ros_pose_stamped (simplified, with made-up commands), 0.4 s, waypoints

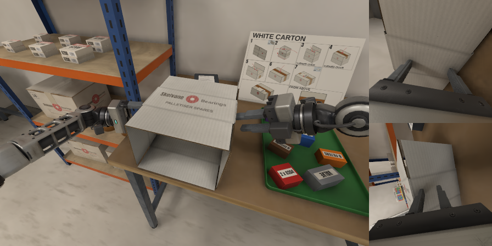R 465 -89 140, 39 77 -51, -7 -53 -84, 31. L 506 197 81, 15 -99 -4, 1 4 -100, 89. Base. Head 10 41. Camera 123 14 420, 74 13 -66, 17 -99 0
right_pose: {position: {x: 0.4652, y: -0.0888, z: 0.1402}, orientation: {x: -0.861, y: 0.128, z: -0.155, w: 0.468}}
right_gripper: {position: 0.0310}
left_pose: {position: {x: 0.5056, y: 0.1969, z: 0.0813}, orientation: {x: -0.051, y: 0.720, z: -0.690, w: 0.058}}
left_gripper: {position: 0.0894}
base: {forward: 0.0000, left: 0.0000, turn_left: 0.000}
head: {pan: 0.168, tilt: 0.722}

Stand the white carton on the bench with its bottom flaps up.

right_pose: {position: {x: 0.4656, y: -0.0774, z: 0.1242}, orientation: {x: -0.777, y: 0.136, z: -0.154, w: 0.595}}
right_gripper: {position: 0.0427}
left_pose: {position: {x: 0.5050, y: 0.1950, z: 0.0804}, orientation: {x: -0.050, y: 0.713, z: -0.697, w: 0.051}}
left_gripper: {position: 0.0897}
base: {forward: -0.0005, left: 0.0001, turn_left: 0.000}
